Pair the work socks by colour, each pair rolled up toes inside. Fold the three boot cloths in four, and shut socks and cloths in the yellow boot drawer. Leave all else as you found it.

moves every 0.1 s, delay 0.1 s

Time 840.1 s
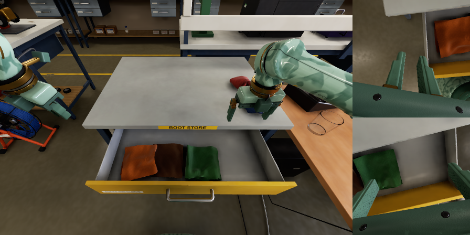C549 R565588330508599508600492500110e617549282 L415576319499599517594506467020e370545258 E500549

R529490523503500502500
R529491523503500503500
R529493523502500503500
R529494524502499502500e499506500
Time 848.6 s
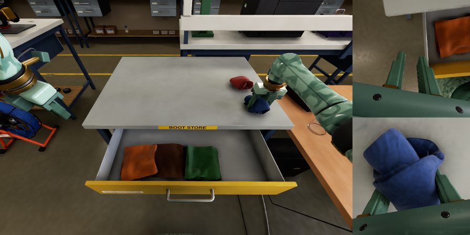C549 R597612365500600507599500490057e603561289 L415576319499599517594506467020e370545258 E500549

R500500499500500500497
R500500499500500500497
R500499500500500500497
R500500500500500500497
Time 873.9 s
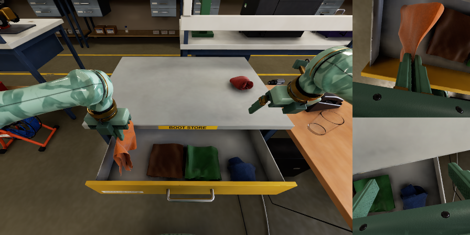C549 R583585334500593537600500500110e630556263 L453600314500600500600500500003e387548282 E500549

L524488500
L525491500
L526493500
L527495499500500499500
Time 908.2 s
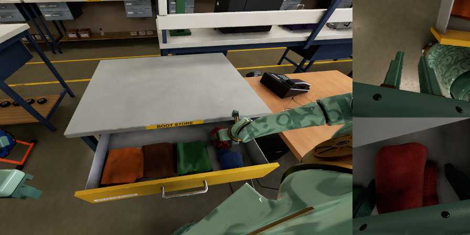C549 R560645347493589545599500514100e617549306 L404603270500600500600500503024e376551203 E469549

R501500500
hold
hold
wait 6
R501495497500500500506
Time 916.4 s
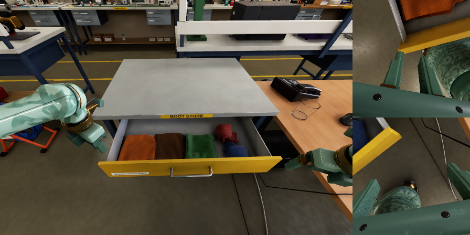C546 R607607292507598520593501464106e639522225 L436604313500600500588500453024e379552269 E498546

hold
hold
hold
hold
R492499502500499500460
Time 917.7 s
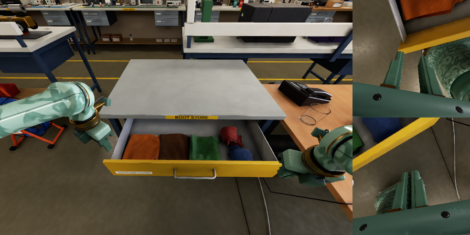C546 R582607294503598519597502474003e638550241 L438604314500600500587500451024e380552272 E500546

R463501506499495501500
R463501505499494501500
R463502505499494501500
R463502505500495500500
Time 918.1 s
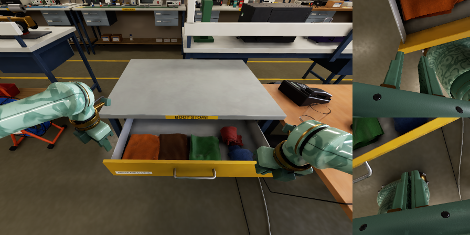C546 R568608297501598517598503481003e632562252 L438604314500600500587500451024e380552272 E500546

R464502505500495499500
R464502504500495500500
R464503504500496500500
R463504504500496499500
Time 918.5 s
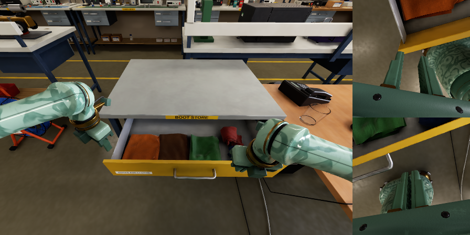C546 R552609299500599517599502488003e621570268 L438604314500600500587500451024e380552272 E500546

R463505504500496499500
R464506504501495500500
R465508503501495500500
R467512503500495500500e468516513
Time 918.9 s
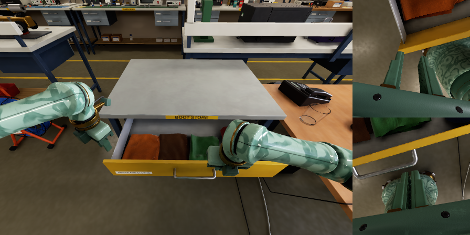C546 R534612301500598518600500496003e603575282 L438604314500600500587500451024e380552272 E500546

R469516503501495500500e470520506
R476524502502497500500e477525496
R484529501503499500500e484527487
R491526500
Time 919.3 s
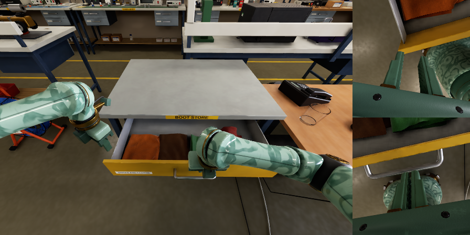C546 R523622302501598519600499500003e593585282 L438604314500600500587500451024e380552272 E500546

R496518500502500501500
R499509500
hold
hold
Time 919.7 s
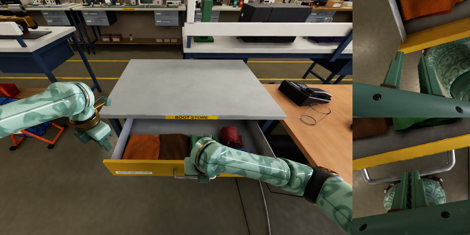C546 R522627302500598521600500500003e592589279 L438604314500600500587500451024e380552272 E500546

R500500499
R500500500
R500501503
R500502506501500500500
R500502510502500500500
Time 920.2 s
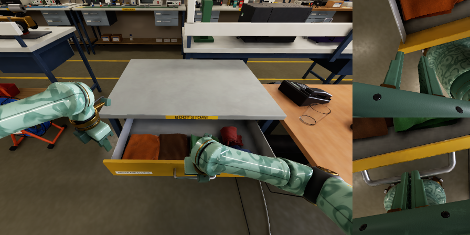C546 R522628304500598521600500500003e592589278 L438604314500600500587500451024e380552272 E500546

R500502512502500500500
R500502514503500500500
R500501514504500500500
R500501515505500500500
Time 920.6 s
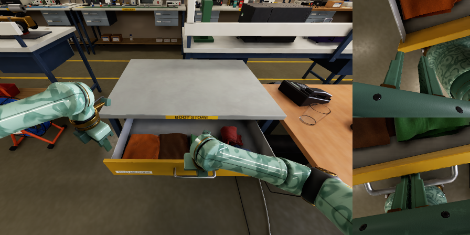C546 R522629309500597525600500500003e591589279 L438604314500600500587500451024e380552272 E500546

R500501515505500500500
R500500515505500500500
R500500515505500500500
R500500515505500500500
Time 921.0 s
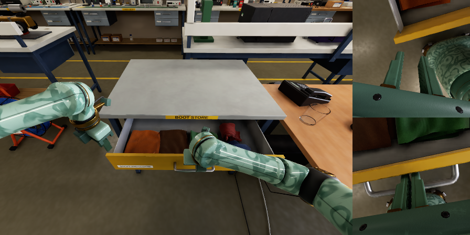C546 R522629316500595532600500500003e590590278 L438604314500600500587500451024e380552272 E500546

R500500515504500500500
R500500515504500500500
R500500515505500500500
R500500515505500501500
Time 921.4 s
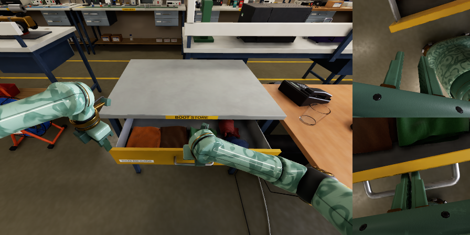C546 R522630322501593537600499500003e590590279 L438604314500600500587500451024e380552272 E500546

R500500515506500501500
R500500515506499500500
R500500514506499500500
R500500515506500500500
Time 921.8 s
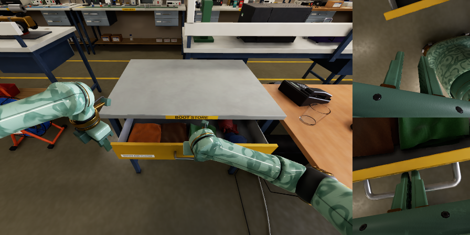C546 R522630328500589545600500501003e589590279 L438604314500600500587500451024e380552272 E500546

R500501515506500500500
R500501515506500500500
R500501514506500500500
R500500514506500500500
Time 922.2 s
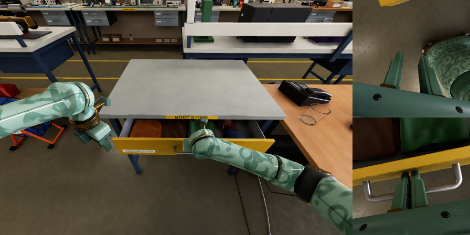C546 R522630335500585553600500500003e589590279 L438604314500600500587500451024e380552272 E500546

R500500514506500500500
R500500515506500500500
R500500515506500500500
R500500515506500501500
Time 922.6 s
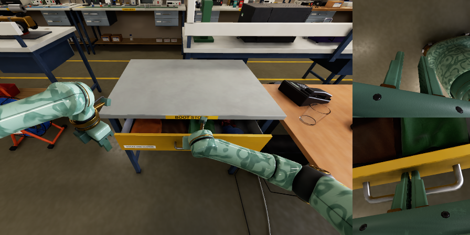C546 R522631342500579561600499500003e588590280 L438604314500600500587500451024e380552272 E500546

R500500514505500501500
R501500514504500500500
R500500515505500500500
R500500515505500500500
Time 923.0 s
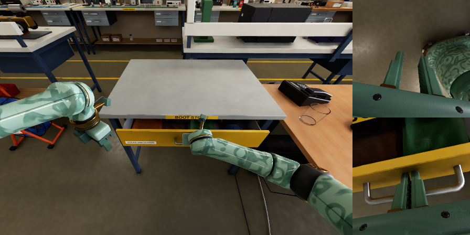C546 R522631348500575566600500500003e587589280 L438604314500600500587500451024e380552272 E500546

R500500514504500500500
R500500514504500500500
R500500514505500500500
R500500514505500500500
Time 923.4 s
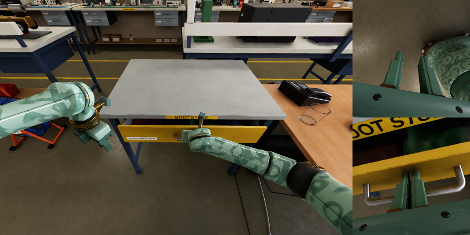C546 R522631355500570572600500500003e586589282 L438604314500600500587500451024e380552272 E500546

R500500514505500500500
R500500514504500500500e498495505
R500499514504499500500
R500499511504500500500
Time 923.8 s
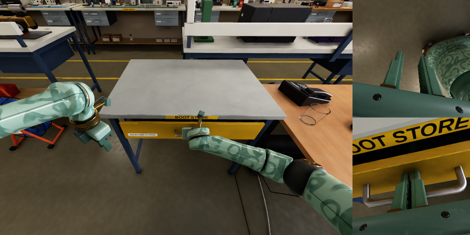C546 R522631360500566575600499500003e584588283 L438604314500600500587500451024e380552272 E500546

R500499507
R500499503501500501500
hold
hold
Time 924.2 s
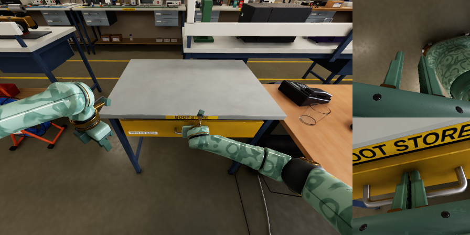C546 R522631363500563577600500500003e584587284 L438604314500600500587500451024e380552272 E500546

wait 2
R500500502
R500500503
R500499504
R501499504
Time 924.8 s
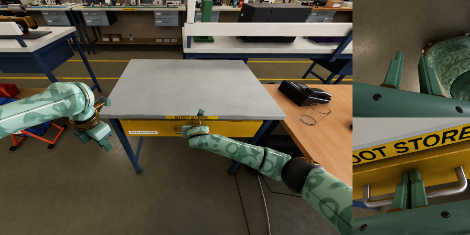C546 R522631364500563577600500500003e583587284 L438604314500600500587500451024e380552272 E500546

R501499505
R500499505
R500499505501500499500
R500499504
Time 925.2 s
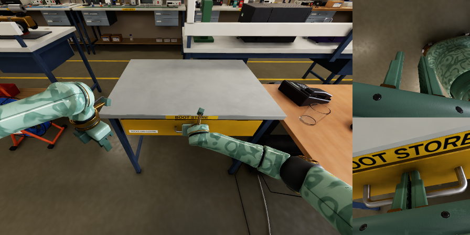C546 R522631366500563578600500500003e582587285 L438604314500600500587500451024e380552272 E500546

R500499504
R501499505
R500499505
R500499505
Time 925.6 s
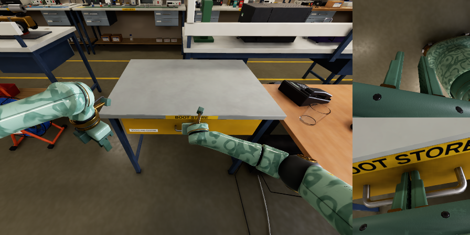C546 R522631368500563578600500500003e582586286 L438604314500600500587500451024e380552272 E500546

R500499505
R500499505
R500499504
R500500503
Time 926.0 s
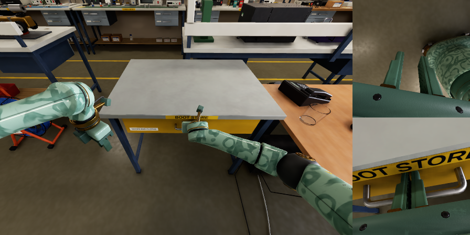C546 R522631370500563578600500500003e581585286 L438604314500600500587500451024e380552272 E500546

R501500503
R501500505
R501500506
R501500500
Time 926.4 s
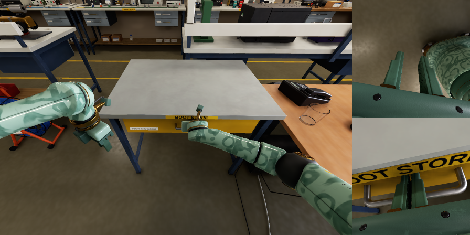C546 R521631371500563578600500500003e580585287 L438604314500600500587500451024e380552272 E500546

hold
hold
hold
hold
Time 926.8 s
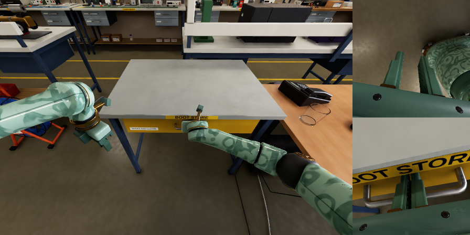C546 R522631370500563578600500500003e580586286 L438604314500600500587500451024e380552272 E500546

hold
R501494493500500500540 L500500500500500500540
R501488485500500500540 L500499500500500500540
R500482477500500500540 L500499499500500500540
R501477472498500500540 L500499499500500500536
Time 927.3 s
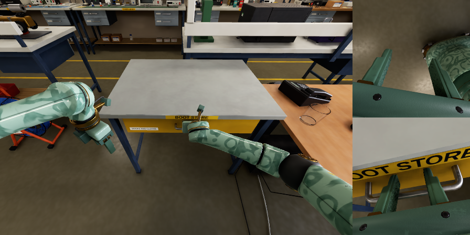C546 R522628367500563578600500500043e583586285 L438604314500600500587500451064e380552272 E500546

R505477469494500500540e516498495
R511478470490500500524
R518480472488500500500
R523482473488500500500
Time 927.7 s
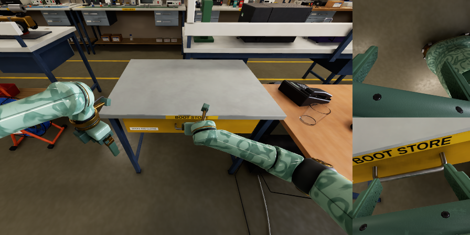C546 R525617353499570571600500501099e592585282 L438604314500600500587500451100e380552272 E500546

R527483475488500500500
R529483476488500500500
R530484477488500500500
R530485477489500499500e526481495
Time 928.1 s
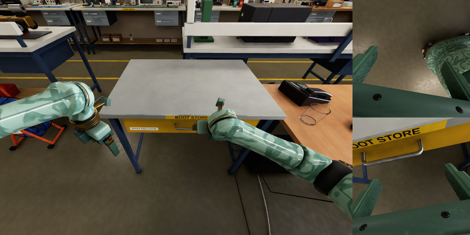C546 R537610343499581558600501501099e602581279 L438604314500600500587500451100e380552272 E500546

R531485477489500499500
R531486477490501500500
R532487479491501500500
R533488479491500500500
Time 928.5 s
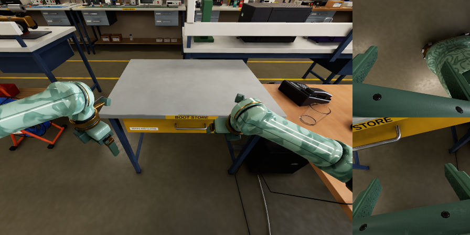C546 R550604333499589546600501500099e614572274 L438604314500600500587500451100e380552272 E500546

R534488480491500500500
R534489481491500499500
R535490482491500499500
R535491484491500500500
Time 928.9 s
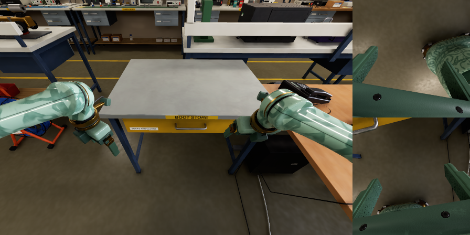C546 R563600326499593536600500501099e623565268 L438604314500600500587500451100e380552272 E500546

R528493487493500500500
R520496491495500500500
R510498496
hold
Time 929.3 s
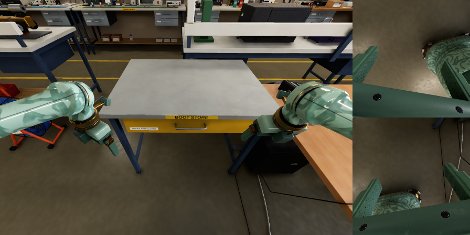C546 R575597321499596527600501501099e630558261 L438604314500600500587500451100e380552272 E500546

R501500499
hold
hold
hold
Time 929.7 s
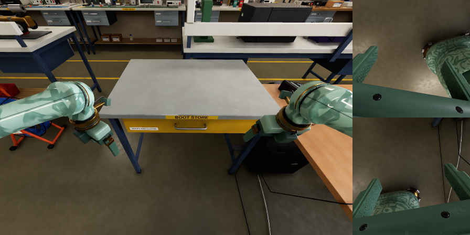C546 R576597320499597526600500501099e631558260 L438604314500600500587500451100e380552272 E500546

hold
hold
hold
hold
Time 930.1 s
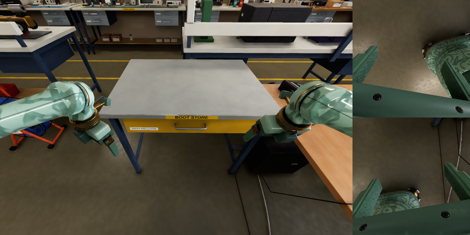C546 R576597320499597526600500501099e631558260 L438604314500600500587500451100e380552272 E500546

done
